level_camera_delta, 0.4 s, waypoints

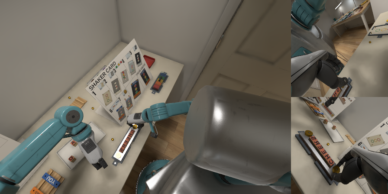R -27 684 252, 0 100 0, -97 0 24, 13, tips 15 27 124, 15 67 126, 7 44 70. L -167 585 79, 0 100 -6, -69 4 72, 34, tips 15 -22 124, 24 -71 125, 6 -71 125. Base. Camera 1528, 4 84 54, 100 -4 0

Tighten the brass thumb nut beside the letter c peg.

R500500500500500500493t484506500i515495500 L500500500500500500501t500500500i500500500m500499500 B500500500
